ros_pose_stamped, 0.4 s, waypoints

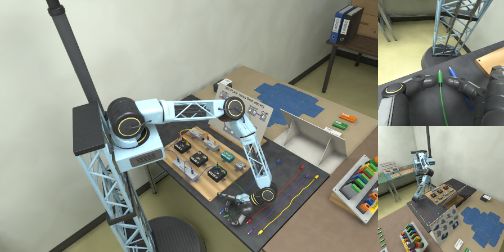R 415 -205 11, -75 21 -63, 14 98 15, 16, tips 0 -21 158, 30 119 162, 0 19 160, -30 123 159. Camera 100 -960 1393, 17 74 -66, 94 -32 -11
pose: {position: {x: 0.4155, y: -0.2047, z: 0.0108}, orientation: {x: -0.034, y: -0.902, z: -0.099, w: 0.418}}
gripper: {position: 0.0163}
thumb: {thumb_x: 0.0000, thumb_y: -0.0209, thumb_z: 0.1577}
index: {index_x: 0.0303, index_y: 0.1187, index_z: 0.1622}
middle: {middle_x: 0.0000, middle_y: 0.0187, middle_z: 0.1601}
ring: {ring_x: -0.0303, ring_y: 0.1229, ring_z: 0.1587}

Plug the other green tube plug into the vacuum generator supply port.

pose: {position: {x: 0.4155, y: -0.2047, z: 0.0105}, orientation: {x: -0.034, y: -0.902, z: -0.100, w: 0.418}}
gripper: {position: 0.0033}
thumb: {thumb_x: 0.0000, thumb_y: -0.0145, thumb_z: 0.1578}
index: {index_x: 0.0303, index_y: 0.1243, index_z: 0.1565}
middle: {middle_x: 0.0000, middle_y: 0.0110, middle_z: 0.1601}
ring: {ring_x: -0.0303, ring_y: 0.1254, ring_z: 0.1571}
